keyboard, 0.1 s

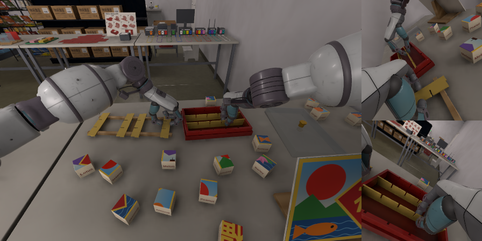R 190 390 481, -2 100 9, -6 -9 99, 1, tips 22 47 153, 33 68 155, 6 69 154. L -60 419 486, 0 100 0, -100 0 4, 13, tips 24 -34 134, 26 -81 135, 9 -55 92. Base. Camera 429, 0 63 77, 100 0 0

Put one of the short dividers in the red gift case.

R> thumb 0 -2 0 L> thumb 0 -1 -1 index 0 2 -2
